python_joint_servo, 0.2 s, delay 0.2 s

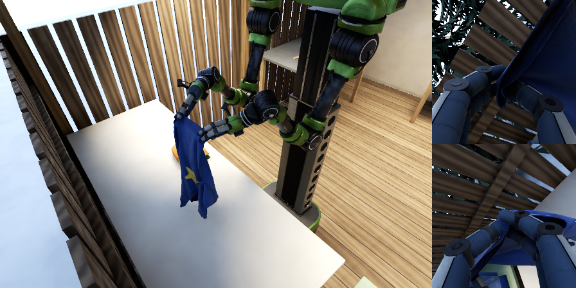R joints -10 13 125 35 -45 131, 664 -59 572, 85 23 -47, -26 -59 -76, 0, tips 0 -3 145, 12 2 146, -12 6 148. L joints -6 17 126 26 -96 21, 663 90 570, 96 -26 -9, -21 -47 -86, 0, tips 0 3 146, 12 -5 147, -12 -6 147. Torso joints 827. Base. Camera 1019 673 1134, -43 -62 -66, -79 61 -5
right.servo_j([-0.181, 0.228, 2.186, 0.603, -0.789, 2.284])
right.gripper.move(0.000)
right.move_thumb(0.000, -0.003, 0.145)
right.move_index(0.012, 0.002, 0.146)
right.move_middle(-0.012, 0.006, 0.148)
left.servo_j([-0.107, 0.293, 2.202, 0.446, -1.671, 0.359])
left.gripper.move(0.000)
left.move_thumb(0.000, 0.003, 0.146)
left.move_index(0.012, -0.005, 0.147)
left.move_middle(-0.012, -0.006, 0.147)
torso.move(0.827)
base.move(0.000, 0.000, 0.000)

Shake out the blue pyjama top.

right.move_thumb(0.000, 0.021, 0.130)
right.move_index(0.012, -0.015, 0.137)
right.move_middle(-0.012, -0.016, 0.136)
left.move_thumb(0.000, -0.022, 0.129)
left.move_index(0.012, 0.015, 0.136)
left.move_middle(-0.012, 0.015, 0.136)
